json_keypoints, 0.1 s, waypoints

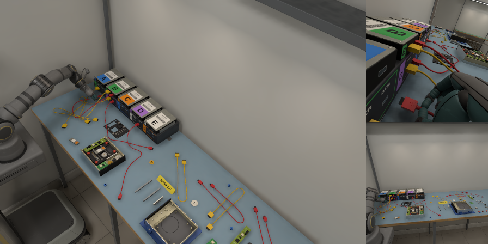R 601 126 16, 46 -15 -87, -22 -97 5, 0, tips 15 29 91, 17 40 91, 5 36 55. Base. Camera -26 -1078 1203, 54 45 -72, 71 -70 10
{"arm": {"points": [545.1, 143.6, 121.2, 603.0, 135.6, 16.0, 598.7, 116.1, 17.0], "thumb": [14.8, 28.9, 90.8], "index": [16.5, 39.8, 91.3], "middle": [5.5, 36.3, 55.0]}, "base": [0.0, 0.0, 0.000]}

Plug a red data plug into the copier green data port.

{"arm": {"points": [542.2, 143.9, 129.1, 599.8, 136.9, 23.6, 595.5, 116.4, 24.7], "thumb": [14.9, 36.0, 87.7], "index": [17.6, 33.7, 87.2], "middle": [5.6, 36.3, 53.8]}, "base": [0.0, -0.1, 0.000]}
